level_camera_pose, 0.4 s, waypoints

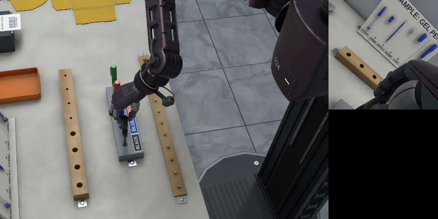R -41 990 716, 0 100 -1, -98 -1 -22, 10, tips 12 29 105, 20 51 105, 5 51 105, -8 34 51, -18 34 46. Base. Camera 1146, 5 80 60, 100 -6 0
R490747429500600499402499478010t500500500i500500500m500500500r500500500l500500500 B500500500

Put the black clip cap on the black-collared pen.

R490747429500600499402499478023t500491500i500508500m500508500
